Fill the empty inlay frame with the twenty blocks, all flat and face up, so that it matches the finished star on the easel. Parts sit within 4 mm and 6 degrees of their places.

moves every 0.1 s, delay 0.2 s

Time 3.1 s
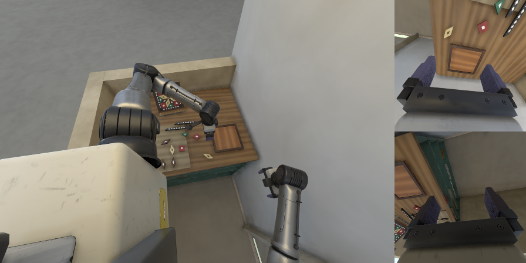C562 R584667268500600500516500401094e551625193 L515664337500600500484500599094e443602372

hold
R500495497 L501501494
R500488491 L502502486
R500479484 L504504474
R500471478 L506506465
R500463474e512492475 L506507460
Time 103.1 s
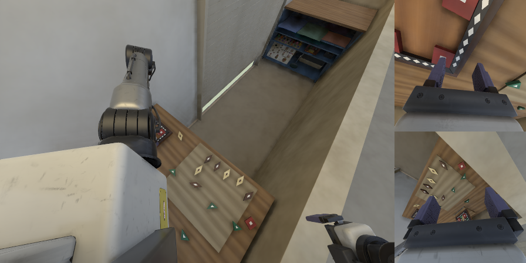C562 R582610227500600500516500401094e570576147 L434700328500600500588500453057e442589377

L544501467500491500500
L544500467500492500500
L542500467500492500500
L543500467500491500500
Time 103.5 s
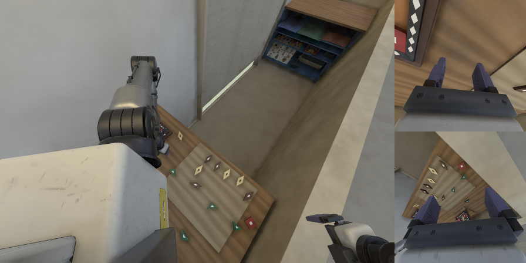C562 R582609227500600500516500401094e570576147 L453700314500600500594500465057e446599374

L544500467500491500500
L544500467500491499500
L543500467500491499500
L542500467500491500500
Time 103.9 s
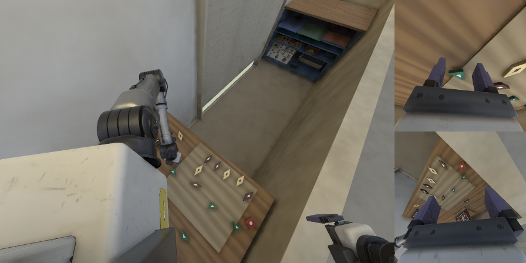C562 R582609227500600500516500401094e570576147 L472700299500600500598500478057e452615368

L543501467500491500500
L544501467500491500500
L544500467500491500500
L543500467500491500500e531528470
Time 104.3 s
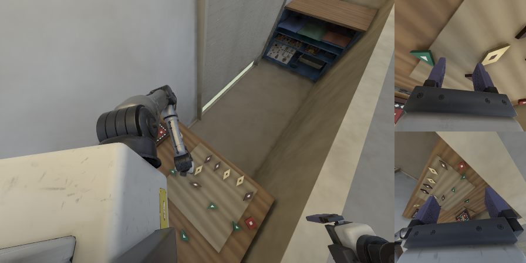C562 R582609227500600500516500401094e570576147 L488700287500600500599500490057e462630358

L543500467500491500500
L544500467500491499500
L543500467500491499500
L543499467500491500500
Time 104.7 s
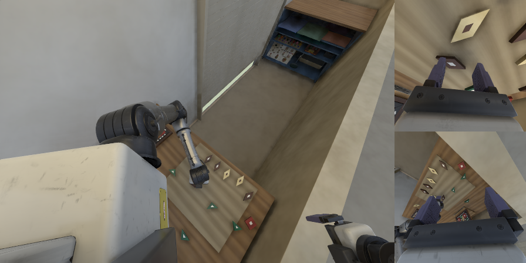C562 R582610227500600500516500401094e570576147 L507700273500600500600500503057e475642344

L543499467499491500500
L544500467499491500500
L543500467500491500500
L543499467500491499500
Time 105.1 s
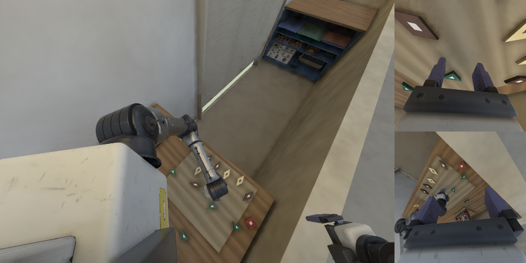C562 R582610227500600500516500401094e570576147 L525700258500600500599500517057e488649328

L543500466500491499500
L543500467500491500500
L543499467500491500500
L543499468500491499500
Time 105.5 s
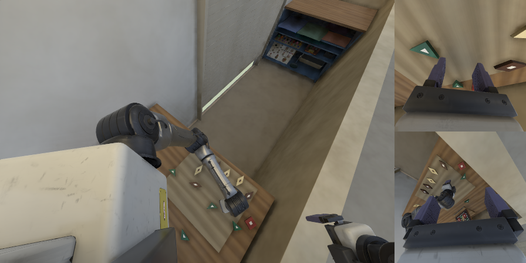C562 R582610227500600500516500401094e570576147 L544700244500600500595500530057e501651310

L539501471500493499500
L533503475500494499500
L526505480500494499500
L520506485500495499500
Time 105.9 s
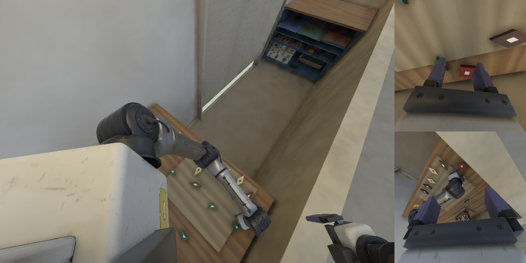C562 R582610227500600500516500401094e570576147 L563701229500600500590500543057e512647292

L513506491
L508504495500499500500
L503502498
L501500499
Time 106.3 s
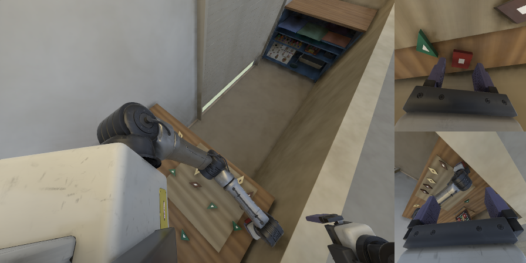C562 R582610227500600500516500401094e570576147 L569703224500600500588500547057e516645284

hold
hold
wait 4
L500511501
L501521501500499500500
